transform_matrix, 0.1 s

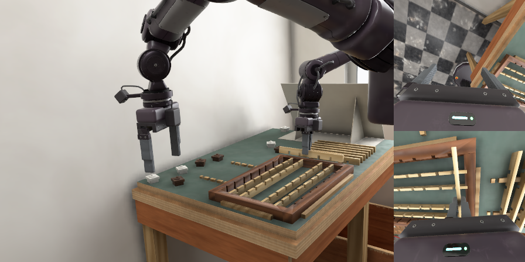R 434 -255 93, 0 15 -99, 0 -99 -15, 7. L 477 373 236, 0 0 -100, 31 -95 0, 110. Base. Camera -97 867 462, 67 -71 -22, -74 -67 -8
right matrix: 1.000 -0.003 0.003 0.434 -0.003 -0.989 0.147 -0.255 0.003 -0.147 -0.989 0.093; gripper: 0.007
left matrix: 0.950 0.312 -0.005 0.477 0.312 -0.950 -0.001 0.373 -0.005 0.000 -1.000 0.236; gripper: 0.110
base: 0.000 0.000 0.000

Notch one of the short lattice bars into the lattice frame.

right matrix: 1.000 -0.002 0.005 0.436 -0.003 -0.983 0.185 -0.239 0.004 -0.185 -0.983 0.081; gripper: 0.000
left matrix: 0.950 0.312 -0.004 0.477 0.312 -0.950 0.000 0.373 -0.004 -0.001 -1.000 0.236
